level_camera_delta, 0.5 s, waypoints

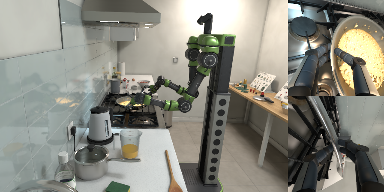R 10 544 1998, -83 31 47, -27 -95 15, 7, tips 0 -12 145, 12 12 146, -12 14 146. L -125 583 1617, -58 68 44, 33 -30 90, 0, tips 0 4 143, 12 -11 148, -12 -9 147. Base. Camera 685, 1 29 96, 100 -3 0

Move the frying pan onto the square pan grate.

R504498411500480500493t500521489i500485494m500484493 L564498411500484500500t500485491i500521490m500518491 B500500500
